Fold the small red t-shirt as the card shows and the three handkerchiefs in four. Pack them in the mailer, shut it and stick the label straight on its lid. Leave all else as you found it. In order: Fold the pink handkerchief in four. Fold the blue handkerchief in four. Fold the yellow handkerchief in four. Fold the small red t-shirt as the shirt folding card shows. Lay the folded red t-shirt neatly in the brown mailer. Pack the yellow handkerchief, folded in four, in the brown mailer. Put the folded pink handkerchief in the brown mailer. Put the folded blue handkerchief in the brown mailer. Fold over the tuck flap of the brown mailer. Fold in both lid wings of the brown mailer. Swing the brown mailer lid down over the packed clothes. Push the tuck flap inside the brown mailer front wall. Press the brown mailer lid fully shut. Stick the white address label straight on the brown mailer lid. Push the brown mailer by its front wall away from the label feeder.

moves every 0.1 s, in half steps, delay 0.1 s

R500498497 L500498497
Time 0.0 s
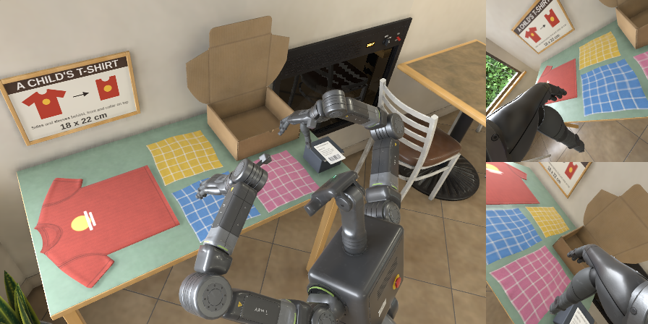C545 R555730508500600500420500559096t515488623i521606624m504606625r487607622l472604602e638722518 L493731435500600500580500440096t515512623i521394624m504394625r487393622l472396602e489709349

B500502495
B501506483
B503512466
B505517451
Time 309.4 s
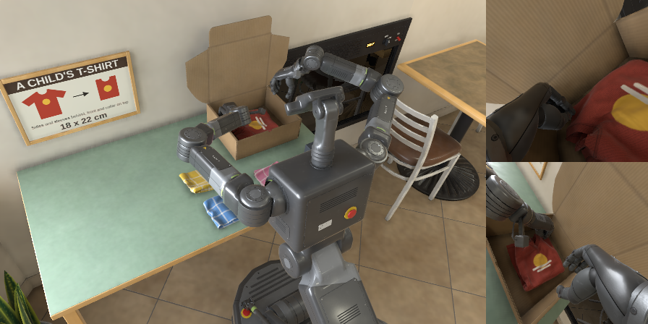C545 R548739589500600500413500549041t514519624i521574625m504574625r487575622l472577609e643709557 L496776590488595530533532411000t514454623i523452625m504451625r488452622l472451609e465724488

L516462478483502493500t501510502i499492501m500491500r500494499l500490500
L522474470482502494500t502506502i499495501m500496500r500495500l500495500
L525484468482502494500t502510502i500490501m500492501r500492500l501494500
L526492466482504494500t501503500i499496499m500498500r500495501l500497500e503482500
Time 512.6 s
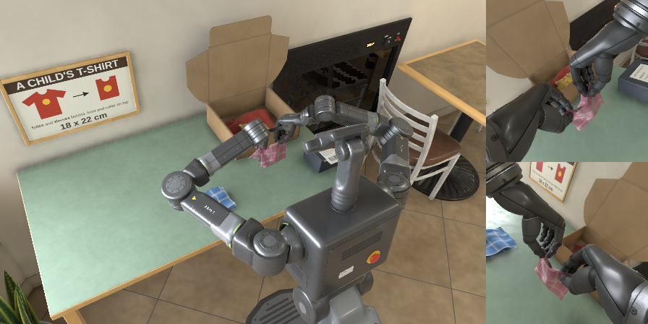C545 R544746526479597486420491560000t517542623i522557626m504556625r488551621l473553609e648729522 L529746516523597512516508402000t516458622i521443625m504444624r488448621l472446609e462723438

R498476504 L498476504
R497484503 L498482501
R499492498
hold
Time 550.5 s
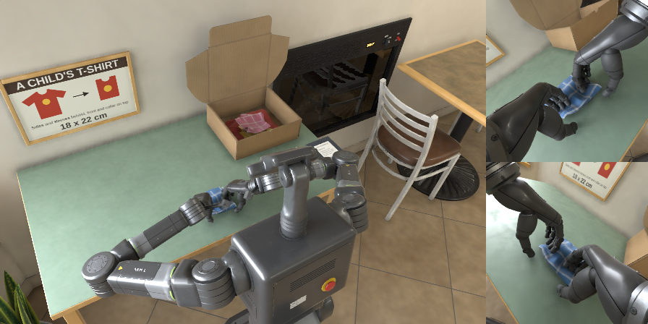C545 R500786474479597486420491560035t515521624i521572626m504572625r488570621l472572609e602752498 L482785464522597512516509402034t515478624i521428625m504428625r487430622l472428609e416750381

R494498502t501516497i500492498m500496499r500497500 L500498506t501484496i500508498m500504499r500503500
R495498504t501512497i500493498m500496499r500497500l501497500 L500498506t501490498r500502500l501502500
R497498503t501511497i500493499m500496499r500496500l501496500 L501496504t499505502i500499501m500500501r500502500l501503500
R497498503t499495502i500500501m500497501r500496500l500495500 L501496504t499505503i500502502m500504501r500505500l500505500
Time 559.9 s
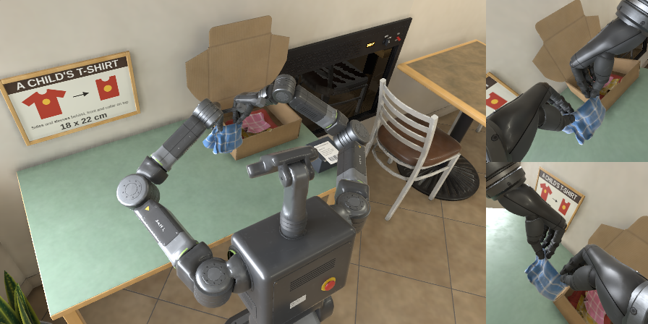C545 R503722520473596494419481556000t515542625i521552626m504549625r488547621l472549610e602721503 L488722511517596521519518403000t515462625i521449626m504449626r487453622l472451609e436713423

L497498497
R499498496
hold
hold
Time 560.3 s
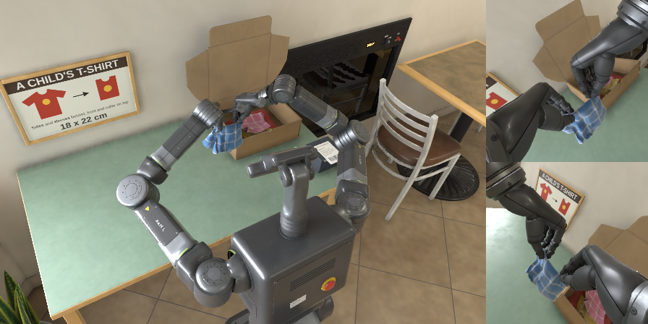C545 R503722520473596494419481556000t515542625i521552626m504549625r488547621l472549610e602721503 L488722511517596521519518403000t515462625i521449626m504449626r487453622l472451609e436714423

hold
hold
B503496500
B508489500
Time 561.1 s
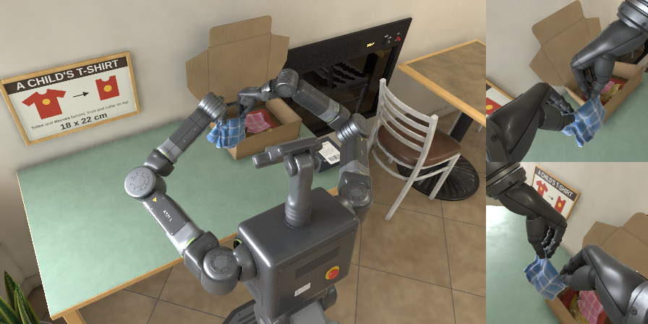C545 R509722534473596494419481556000t515542625i521552626m504549625r488547621l472549610e609722518 L494721526517596522519519404000t515462625i521449626m504449626r487453622l472451609e442714438

L501498502 B535451501
B536449501
B536450501
B534452501
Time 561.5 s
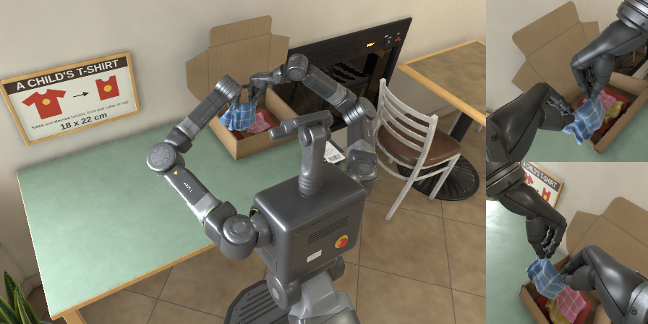C545 R520722560473596494419481556000t515542625i521552626m504549625r488547621l472549610e619722543 L504722551517596522519518404000t515462625i521449626m504449626r487453622l472451609e453714463

B530457501
B526463500
B520472500
B513481500
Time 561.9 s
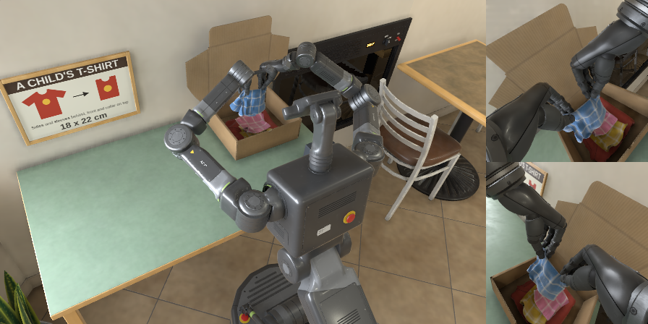C545 R528722579473596493419481556000t515542625i521552626m504549625r488547621l472549610e627721562 L512722570517596522519518404000t515462625i521449626m504449626r487453622l472451609e460714481

B506492500
hold
hold
hold
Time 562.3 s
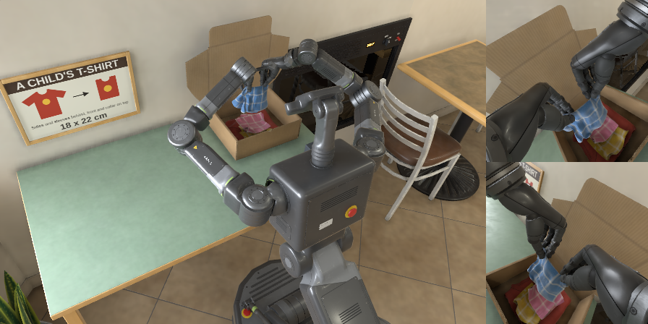C545 R528721580473596494419481555000t515542625i521552626m504549625r488547621l472549610e627721564 L512721571517596522519519404000t515462625i521449626m504449626r487453622l472451609e461714483

hold
hold
hold
hold
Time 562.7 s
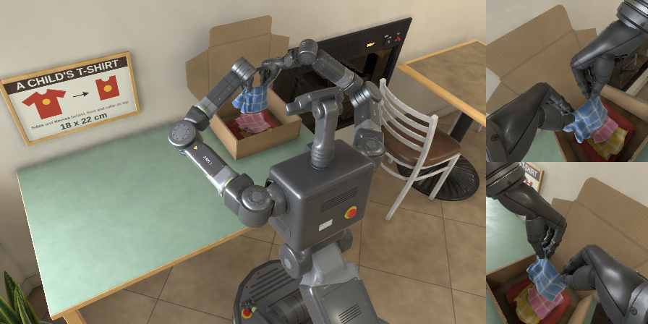C545 R529722581473596494419481556000t515542625i521552626m504549625r488547621l472549610e628722564 L513722572517596522519518404000t515462625i521449626m504449626r487453622l472451609e462714484

hold
L499498496
hold
hold
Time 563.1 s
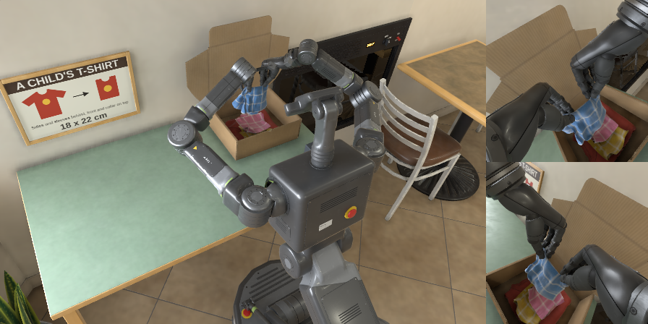C545 R529722580473596494419481555000t515542625i521552626m504549625r488547621l472549610e628722564 L513722572517596522519519404000t515462625i521449626m504449626r487453622l472451609e461714484

hold
hold
hold
hold
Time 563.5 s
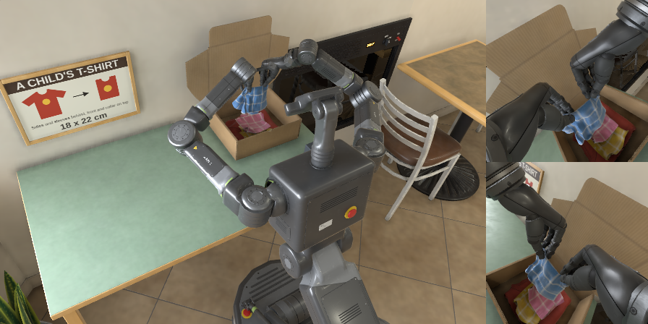C545 R529722581473596494419481555000t515542625i521552626m504549625r488547621l472549610e628722564 L513722572517596522519518404000t515462625i521449626m504449626r487453622l472451609e461714484

R498502504503500500500 L498502504501500502500
R496508511505500503500 L496506511505500503500
R494512518507500505500 L493510517508500503500
R493512519507500505500 L492512518508500503500
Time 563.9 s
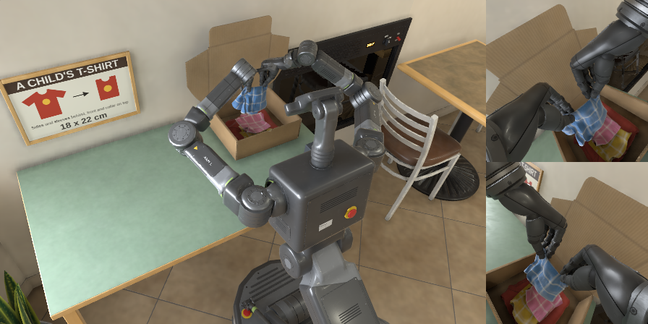C545 R528724583471596497419478555000t515542625i521552626m504549625r488547621l472549610e628723564 L513723574515596525519522404000t515462625i521449626m504449626r487453622l472451609e462715484

R491514521508500503500 L490514519507500505500
R490516522510500505500 L491516521508500506500
R491520523511498506500 L493520522511500506500
R491522526511500506500 L491522523511498506500
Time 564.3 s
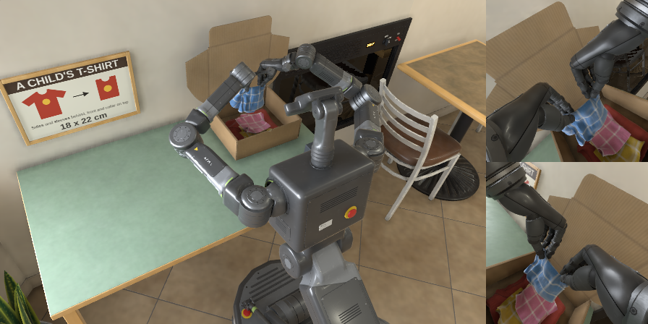C545 R526728589468595502420472553000t515542625i521552626m504549624r488547621l472549610e629727564 L510727580511595531518528406000t515462625i521449626m504449626r487453622l472451609e462718485

R490522525510500505500 L490522525510498505500
R487524525510500505500 L487522525510500505500
R487524525510500505500 L487524525510500505500
R487526525508500506500 L486524523510500505500
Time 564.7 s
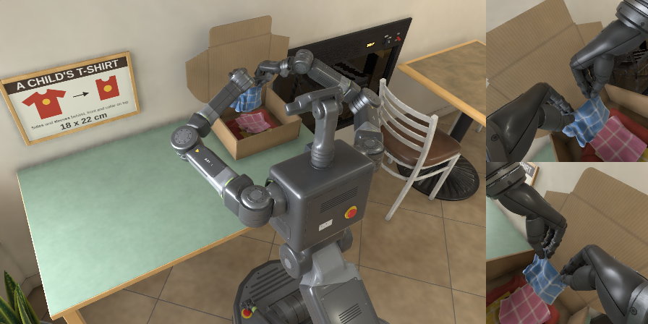C545 R523733595465593509421465550000t515542625i521552626m504549624r488547621l472549610e629731563 L508733586507593537517535408000t515462625i521449626m504449626r487453622l472451609e463722486

R488526523508500506500 L487526522510500505500
R489526520510498505500 L487526522510500505500
R487524519510498505500 L489524520508500503500
R487522519507500505500 L489522518508498503500e501512502
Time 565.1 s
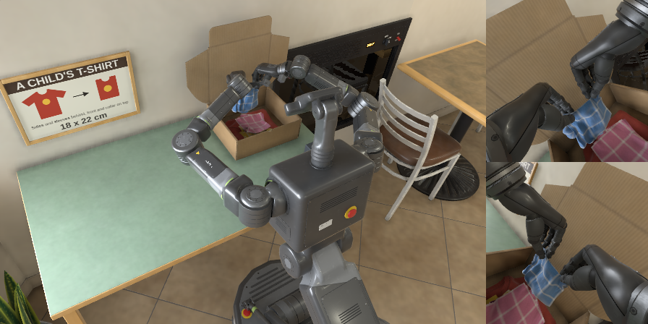C545 R521739601461591514422459547000t515542625i521552626m504549624r488547621l472549610e629735563 L505739592504590543516541410000t515462625i521449626m504449626r487453622l472451609e463727486

R490520516505500503500 L489522515505498503500
R491518514505500503500 L489518512505500503500
R491516511505500503500 L492516509505500503500
R494514508504500502500 L492514507504500502500
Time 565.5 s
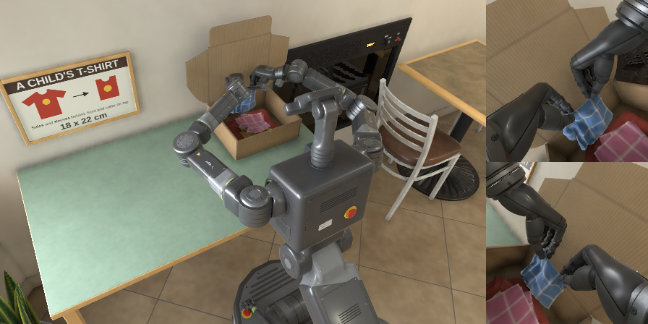C545 R518744605459589517423455546000t515542625i521552626m504549624r488547621l472549610e627738563 L503743595502589546515545412000t515462625i521449626m504449626r487453622l472451609e463729486

R497506503 L495506504
hold
hold
hold
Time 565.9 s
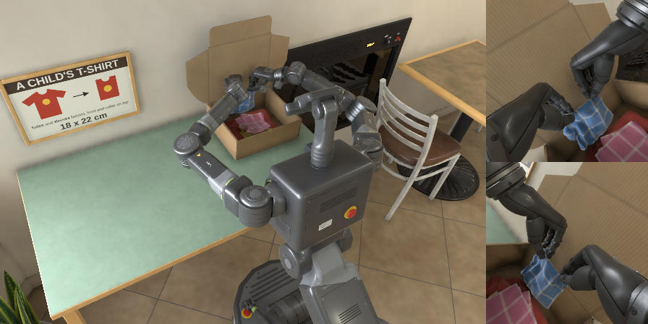C545 R518745605458589518423455546000t515542625i521552626m504549624r488547621l472549610e627739563 L503745596502588547515546413000t515462625i521449626m504449626r487453622l472451609e464730486

hold
hold
hold
hold
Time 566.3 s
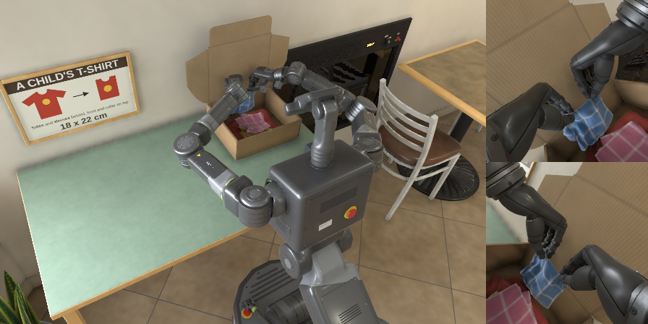C545 R518745605458589518423455546000t515542625i521552626m504549624r488547621l472549610e627739563 L503745596502588547515546413000t515462625i521449626m504449626r487453622l472451609e464730486

hold
R502502496 L502502496
R503506495 L505506493
R506508492501500502500e510500496 L506508492
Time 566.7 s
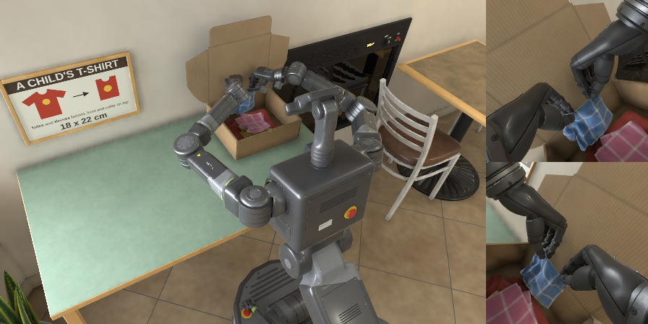C545 R518746605458589518423455546000t515542625i521552626m504549624r488547621l472549610e628739563 L503746596502588547515546413000t515462625i521449626m504449626r487453622l472451609e464731486

R508508491 L505508490501500502500
R508510488 L508510488
R508514488 L508512488
R508512488 L508512488
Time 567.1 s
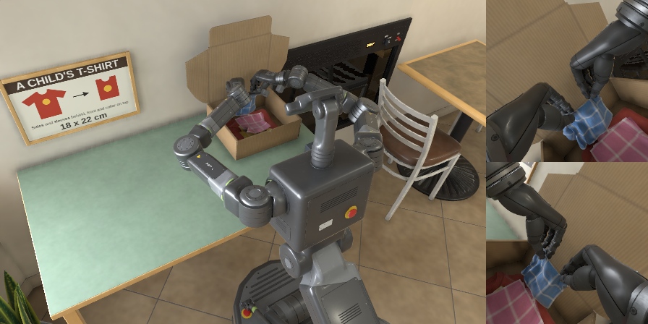C545 R520748603458589519424454545000t515542625i521552626m504549624r488547621l472549610e631740562 L505748594501588547515547413000t515462625i521449626m504449626r487453622l472451609e463733486

R511512485 L509514486503500500500
R511512482503500500500 L511514482
R511512482 L510514481
R511516480 L511514480
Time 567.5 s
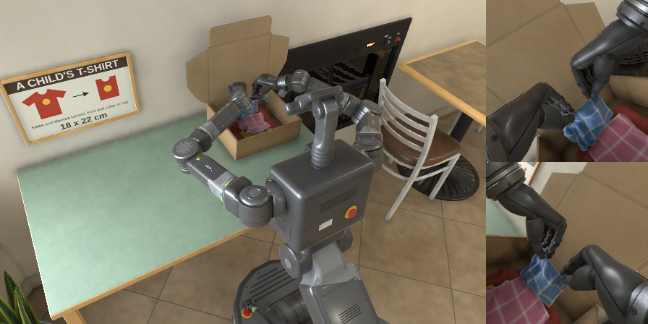C545 R523752600458588520424453545000t515542625i521552626m504549624r488547621l472549610e635742560 L507752591501588548515548413000t515462625i521449626m504449626r487453622l472451609e463736484

R510516478 L513514478501500502500
R513516475501500502500 L515516474
R513514473 L515516471
R515514471 L515516471
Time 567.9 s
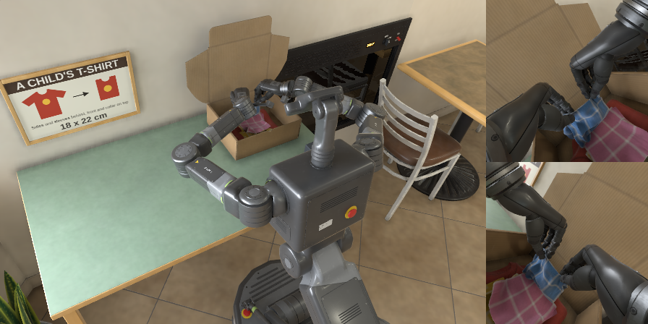C545 R525756596457588520424453545000t515542625i521552626m504549624r488547621l472549610e639744558 L510755587500587549515548414000t515462625i521449626m504449626r487453622l472451609e462739483

R515516471 L515516471
R515518471501500502500 L515516471501500502500e493512492
R515516474 L515516474e495510494
R515516474 L513516475e496512493
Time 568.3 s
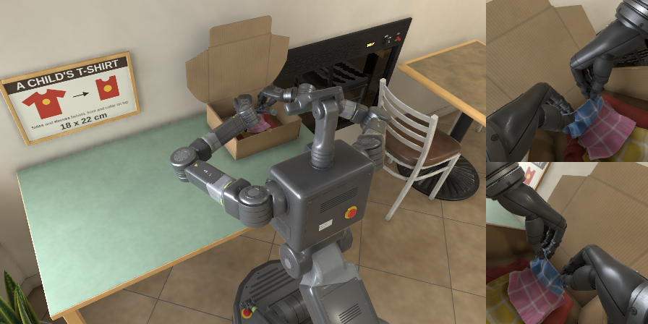C545 R529760590456588521425452544000t515542625i521552626m504549624r488547621l472549610e644746556 L514759581500587549514549414000t515462625i521449626m504449626r487453622l472451609e461742481

R513516475502500499500 L513516475
R513518475 L513518475501500502500
R512516477501500502500 L512516477
R510516478501500502500 L510516478503500500500
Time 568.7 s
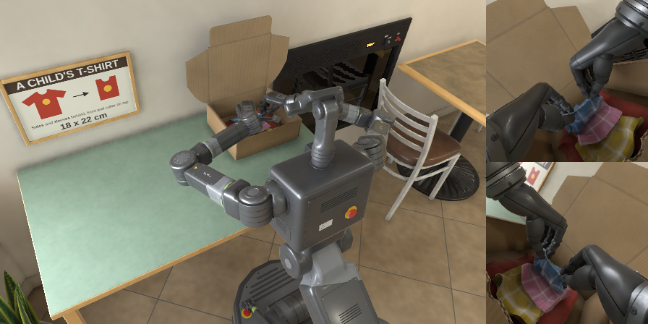C545 R532764586456587521425451544000t515542625i521552626m504549624r488547621l472549610e648748554 L517763577499587550514550414000t515462625i521449626m504449626r487453622l472451609e460746480

R509514479 L510514481
R508512482 L510512481
R508512482503500500500 L510512484
R508510485 L508510485501500502500
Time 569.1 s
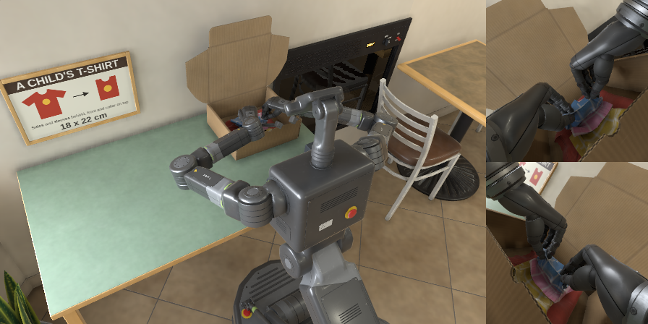C545 R534767582456587522425451544000t515542625i521552626m504549624r488547621l472549610e650749552 L519767573499586551514550415000t515462625i521449626m504449626r487453622l472451609e460749478

R507508486501500502500 L507508486
R505506488 L505508488
R505508488 L504508489
R504506489 L504504489503500500500
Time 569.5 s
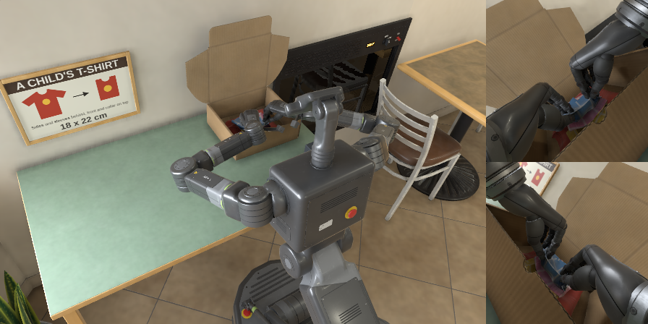C545 R535769580455587523425450544000t515542625i521552626m504549624r488547621l472549610e652750550 L520769571498586551514551415000t515462625i521449626m504449626r487453622l472451609e461751478

R503504492503500500500 L503502492
L502502493
R500498497 Le498494501
hold
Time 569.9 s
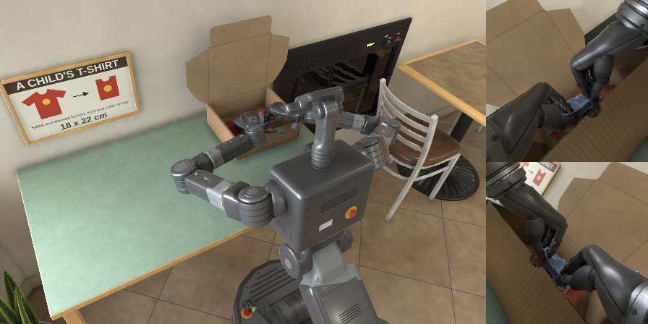C545 R536770579455586524425449543000t515542625i521552626m504549624r488547621l472549610e653751550 L521770570498585552514552416000t515462625i521449626m504449626r487453622l472451609e461751477

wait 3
R499498498r500501500 L499496498t501479492
Rt502514495i500491497m500498499r500502500l500502500 L497496500t501484494i500508497m500504498r500498500l500498500
R497496500t501501498i500502499m500506500r500507500l500508500 L498496501t500496498i500498499m500496499r500493500l499490501
Rt500499499i500501499m500504501l499506500 Lt499498499i500497500m500498500l501496499
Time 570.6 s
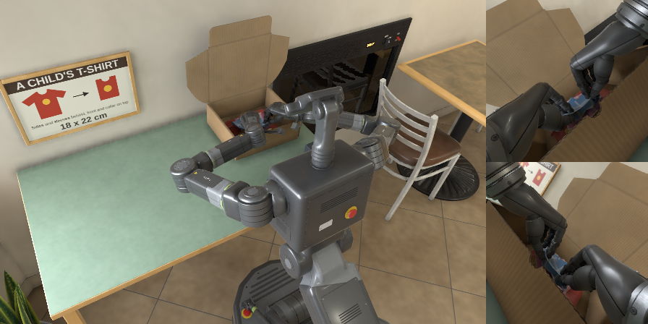C545 R535770579455586524425449543000t515542625i521552626m504549624r488548621l472550610e653751550 L520770570498585552514552416000t516462625i521448626m504448626r487452622l472450609e460751477

R499496498t500493499i499507499m500510501r500507500l500508500 L499496498t499504500i500489501m500492500r500490500l500492500
R499496498t500496500i500503499m500504501l501503500 L499496498t499502500i500495500m500496500r500496500l500496500
R499494498t500492500i500508500m500507500r500508500l501506500 L499494498t500507500i500493499m500492500r500492500l501493500
Rt500496500i500503500m500503500r500505500 Lt500501500i500501499m500499500r500498500l500497500
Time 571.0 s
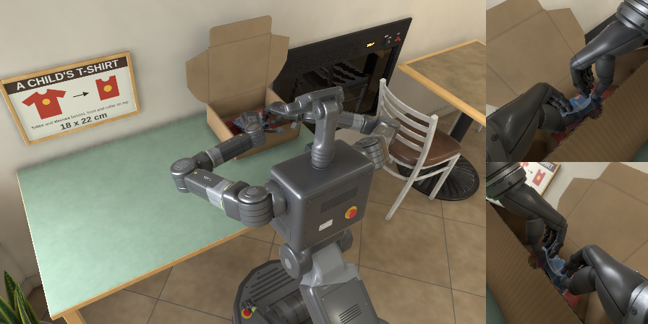C545 R535770580455586524425449543005t515537624i521557625m504557625r488556621l472558610e653751550 L520769571498585552514552416008t515464625i521441626m504441625r487442622l472441610e460751477

R499494498t500492500i500507500m500507500r500509500l501507500 L499494498t500506500i500495500m500495500r500494500l500493500
R500494497t500497500i500502500m500503500r500503500l500504500 L500494497t500502500i500499500m500499500r500498500l499496500
R500490497t500495500i500505500m500505500r500505500l500506500 L500490497t500506500i500495500m500495500r500494500l500494500
R502486496 L500486494t500502500i500499500m500499500r500498500l500498500
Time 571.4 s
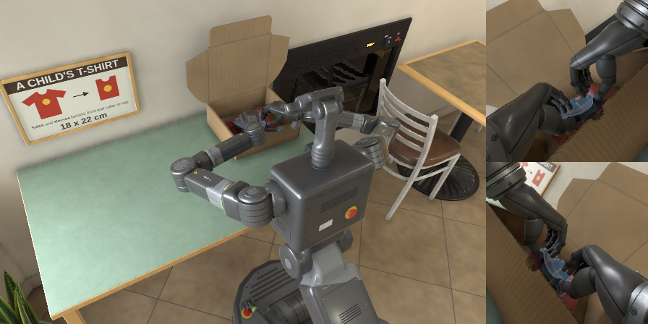C545 R535769580455586524425449543018t515530624i521563625m504563625r488564621l473565610e653750550 L520769571498585552514552416016t515469625i521437625m504437625r487437622l472435609e460750478

R502480496e501484504 L500480494t500503500i500497500m500497500r500497500l500497500
R502478496r500502500 L498478494
R500474494m500501500 L498474494t500502500i500498500m500498500r500498500l500498500
R500472494 L498472494r500499500
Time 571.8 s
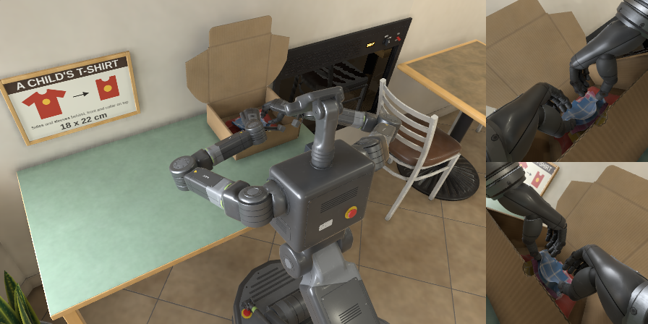C545 R536765579455586524425449543024t515528624i521566625m504566625r488567621l473569610e653748551 L520765570498585552514552416023t514472625i521434625m504434625r487433622l472432609e460748478

R500470497497500500500 L496470495497500500500
R500470500495500497500 L496470495496500498500
R503468503493500495500 L493468495493500495500
R505466503493500495500 L492466494492500494500e491470502
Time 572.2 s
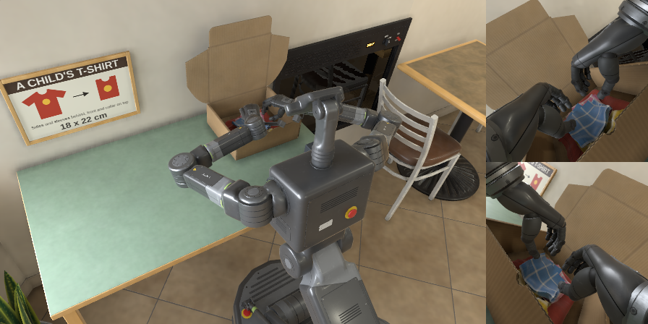C545 R536759579456587521425451544024t515528624i521566625m504567625r488568621l473569610e652744553 L520759570499587550514550414024t514473625i521434625m504433625r487433622l472431609e459744479

R510462505493500495500 L489462494492500494500
R512460505490500495500 L489458494490500495500
R514458507490500495500 L488458492490500495500
R512458508492500494500 L488460492493500495500
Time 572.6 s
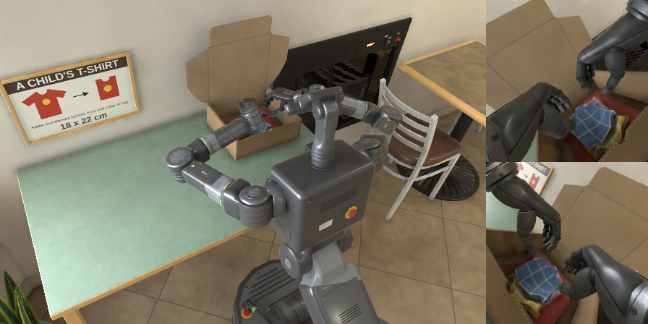C545 R538752581459590516423457547024t515528624i521566625m504567625r488568621l473569610e652740554 L518751568503590544516543411024t514473625i521434625m504433625r487433622l472431609e458738479

R508472503 L491472492
R502490499 L496490495499500498500
hold
hold
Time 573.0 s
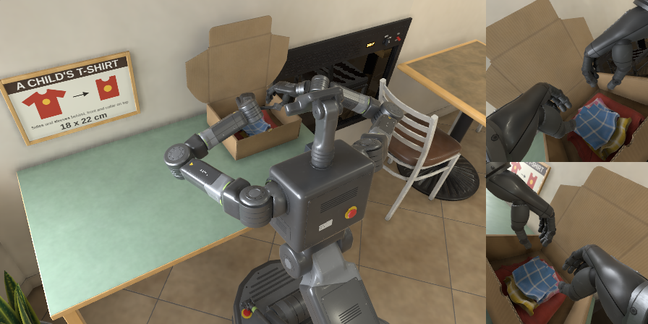C545 R540748582462591513422460548024t515528624i521566625m504567625r488568621l473569610e651738554 L516747568505591542517540410024t514473625i521434625m504433625r487433622l472431609e457736479

Lt501500500i500499500
Lt515494500i501487501m500495502r500499500
Lt540476492i502461497m499472505r499488502l499495500
Lt549458477i504438483m499440496r497458499l495485499
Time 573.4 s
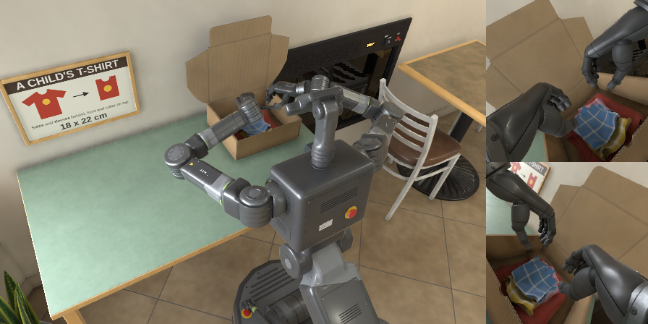C545 R540748582462591513422460548024t515528624i521566625m504567625r488568621l473569610e651738554 L516747568505591542517540410030t533466624i522417627m504424629r487429622l472430609e457736479

Lt535445461i504443474m500428479r496443490l490463490
R500496497 L500496497t502444456i503465477m501450478r496440474l490457480
Lt490464471i502485486m501478485l494469481
Lt492486488i500497497m501491492r500490492l498486489
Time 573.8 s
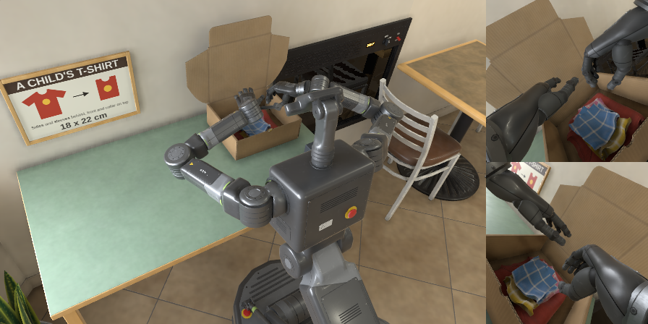C545 R540748582462591513422460548024t515528624i521566625m504567625r488568621l473569610e651738554 L516747568505591542517540410030t563401577i526359600m504353609r482360603l461385593e457736479

Lt496499501i500505504m500503502r501501501l499494495
Lt496508510i501514513m500551520r502525516l500506505
Lt488514516i503519515m500599499r505577511l506545515
Lt479519515i502522515m501594456r507598472l515578493
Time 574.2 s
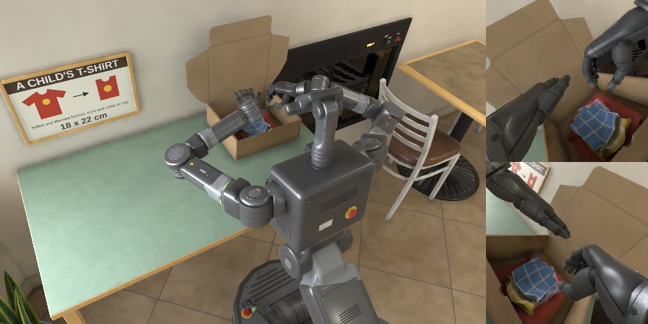C545 R540748582462591513422460548024t515528624i521566625m504567625r488568621l473569610e651738554 L516747568505591542517540410001t555406586i528372611m503408626r485393620l462395599e457736479

Lt478516511i502514508m502553442r505569444l516568460
Lt486507502i500511505m501513463r503525450l515532455
Lt493503500m500501488l505504472
Lt497502501m500500493r500500494l501500493
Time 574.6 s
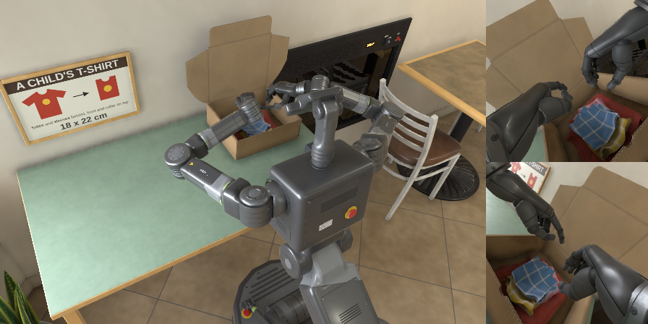C545 R540747582462591513422460548024t515528624i521566625m504567625r488568621l473569610e651738554 L516747568505591542517540410000t533420594i529389621m505461569r490463563l478463559e457736479

Rt500499500i500501500l500501500 Lt500502502m500499495r500499495l500500496
R503490500 L493498501496500498500t501502500
R506482500498500501500m500501500 L485500505493498498500r500500498
R507476502500502503500 L482498507490496498500r500500499
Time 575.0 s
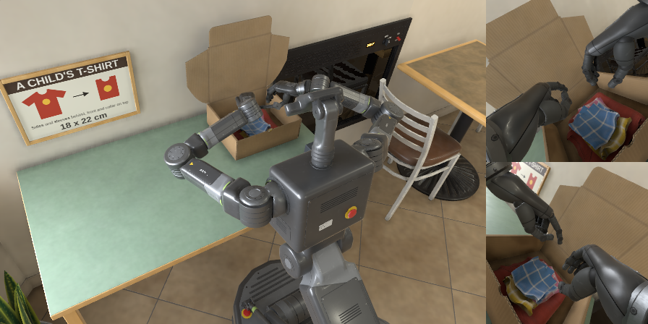C545 R540746582461591513422460548025t514527624i521567625m504567625r488568621l473569610e652737554 L515747568505592539518538409000t533422595i529390621m505460564r490463559l478463555e457735479

R507474505t501499500i500501500r500501500l500501500 L481500509489494496500
R505470506500502503500 L479500510489494496500
R505468506500504503500t500498500m500501500r500501500l500502500 L478502511489494496500
R504464505500504503500 L478502511486494496500e505484509
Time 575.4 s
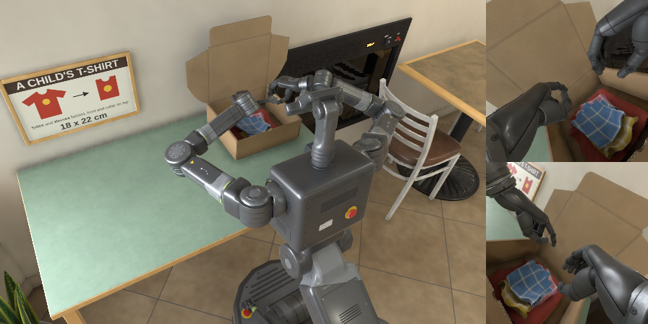C545 R542740584460590514424459550027t515526624i521568625m504568625r488569621l473570610e652736554 L511748571506595531522529407000t533422594i529390621m505460564r490463558l478463555e458733480

R502460506i500501500m500501500r500501500 L476502513485492495500e506482510
R500456506500502503500 L478502514485492495500
R498452507500504503500t500499500i500502500m500501500r500502500l500501500e488480508 L478502514485492495500
R497450505500504503500r500501500 L481502514485492495500
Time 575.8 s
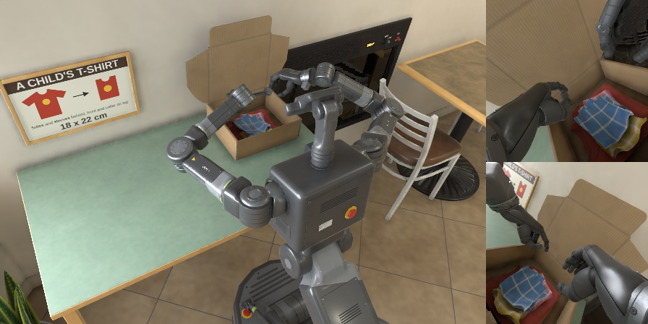C545 R542732586458590514426457552030t515525624i521569625m504569625r488570621l473572610e650733556 L506749574508598520529517406000t533422594i529390621m505460564r490463558l478463555e460730483

R494446505500504503500t500498500i500502500m500502500r500502500l500502500 L482504516482492494500
R490442506503508503500m500502500 L485508519480492496500
R485438507507510505500t500497500i500503500m500503500r500503500l500503500 L484506522480492496500
R480430507510512505500 L486506520478490496500
